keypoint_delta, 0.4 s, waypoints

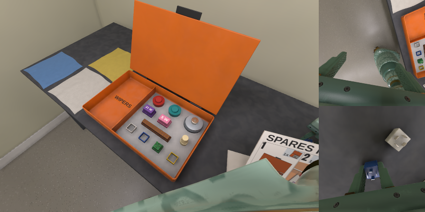R 627 596 240, 0 100 1, 53 1 -85, 27. L -463 218 193, 0 100 0, 96 0 30, 110. Base. Head -17 54. Camera 619, 0 81 58, 100 0 0

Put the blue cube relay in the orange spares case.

R487348501502499496497499503 L500500500 B500500500 E501500
